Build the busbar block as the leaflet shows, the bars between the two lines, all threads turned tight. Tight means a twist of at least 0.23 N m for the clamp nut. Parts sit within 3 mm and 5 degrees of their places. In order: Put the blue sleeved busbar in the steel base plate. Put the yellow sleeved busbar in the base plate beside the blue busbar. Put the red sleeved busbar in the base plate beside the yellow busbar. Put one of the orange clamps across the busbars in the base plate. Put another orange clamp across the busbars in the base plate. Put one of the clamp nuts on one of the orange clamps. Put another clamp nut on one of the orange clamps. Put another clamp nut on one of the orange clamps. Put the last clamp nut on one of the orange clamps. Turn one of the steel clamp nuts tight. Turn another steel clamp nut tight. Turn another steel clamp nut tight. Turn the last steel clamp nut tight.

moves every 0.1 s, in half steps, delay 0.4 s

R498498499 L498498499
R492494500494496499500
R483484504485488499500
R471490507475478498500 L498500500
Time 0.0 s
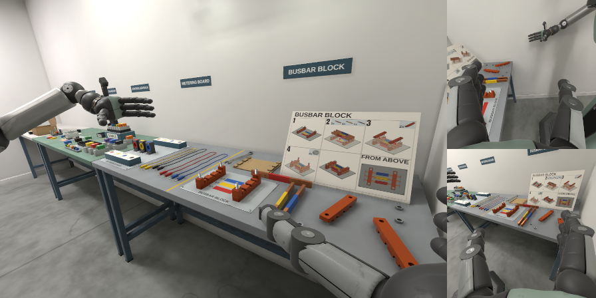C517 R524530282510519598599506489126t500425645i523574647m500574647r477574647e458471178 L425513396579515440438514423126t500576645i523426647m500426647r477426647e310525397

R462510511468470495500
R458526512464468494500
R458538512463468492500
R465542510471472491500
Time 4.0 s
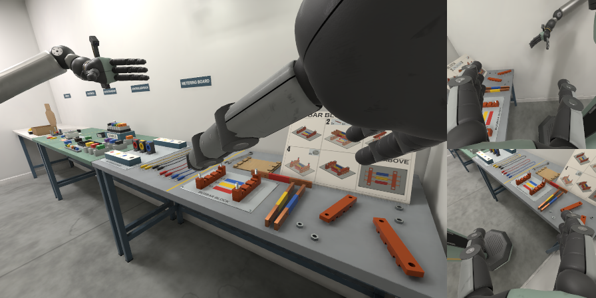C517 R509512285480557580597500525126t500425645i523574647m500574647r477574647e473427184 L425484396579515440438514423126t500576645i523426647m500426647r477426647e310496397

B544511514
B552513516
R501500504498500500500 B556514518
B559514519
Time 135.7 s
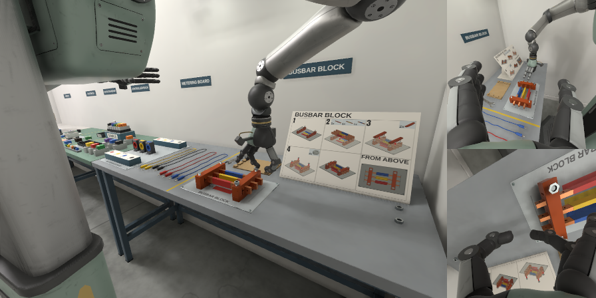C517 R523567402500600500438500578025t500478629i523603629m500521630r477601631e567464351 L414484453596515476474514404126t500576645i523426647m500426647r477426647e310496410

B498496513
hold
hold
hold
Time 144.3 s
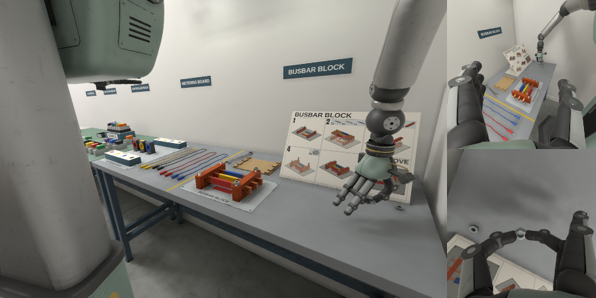C517 R589583371500600500402501479012t500483628i523590640m500513630r477589640e574452327 L406484447598515488486514402126t500576645i523426647m500426647r477426647e307497389

R385482553500460500500
R382484556500460500500e503522565
R383488553500460500500e502520578
R383488553500460500500
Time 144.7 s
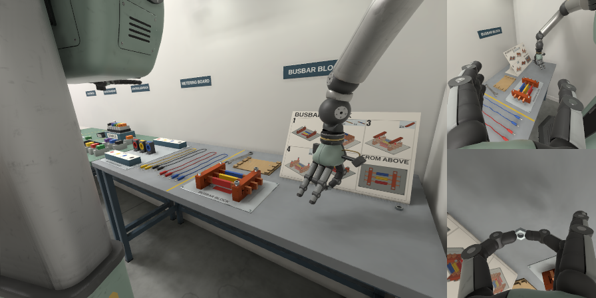C517 R564578383501600500413500450012t500483628i523589640m500513630r477589640e574453331 L406484447598515488486514402126t500576645i523426647m500426647r477426647e307497389

R385490551498460500500
R385490553498460500500
R383492553500460500500
R381494554500460502500e457528621
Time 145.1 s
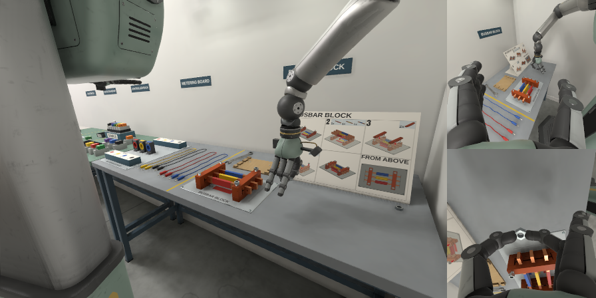C517 R539575395501600500433501426012t500483628i523589640m500513630r477589640e574458347 L406484447598515488486514402126t500576645i523426647m500426647r477426647e307497389

R383496553500460500500
R385496553500462500500
R381498552500460500500
R385500553500460500500
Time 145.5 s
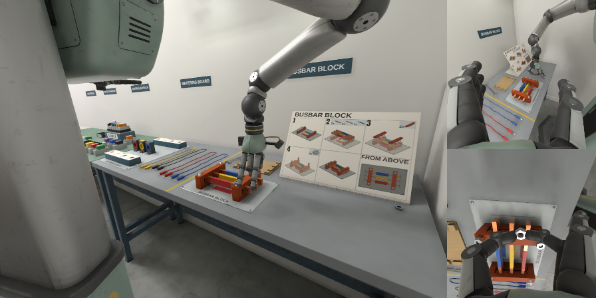C517 R513574407500600500459500409012t500483628i523589640m500513630r477589640e567466372 L406484447598515488486514402126t500576645i523426647m500426647r477426647e307497389

R383502553500460500500
R392506549500462500500
R409512541500468500500
R433516529500478502500e434510543
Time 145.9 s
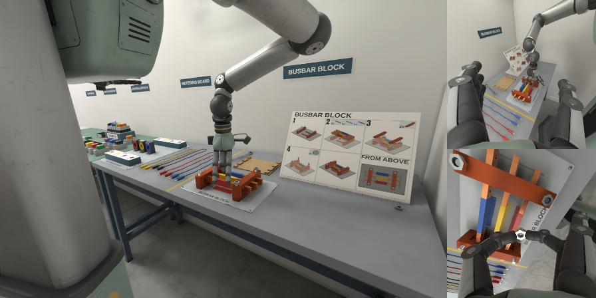C517 R488573419500600500488500401012t500483628i523589640m500513630r477589640e551472397 L406484447598515488486514402126t500576645i523426647m500426647r477426647e306497389

R466516512502488501500
R492512502
R503506497
hold
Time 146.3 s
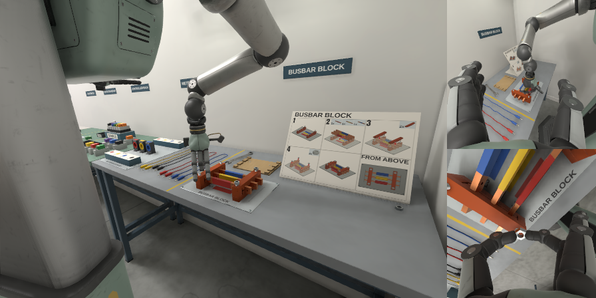C517 R468576428501600499512499401012t500483628i523589640m500513630r477589640e532475411 L405484448598514488486514402126t500576645i523426647m500426647r477426647e307497389

R501500498500500500500
hold
R500498498
hold
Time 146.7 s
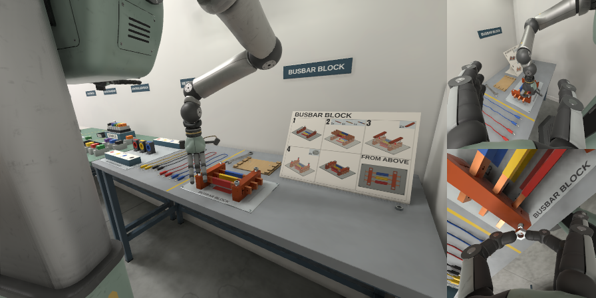C517 R467578429500600500514500401012t500483628i523589640m500513630r477589640e531476411 L406484447598515488486514402126t500576645i523426647m500426647r477426647e307497389

hold
hold
hold
hold
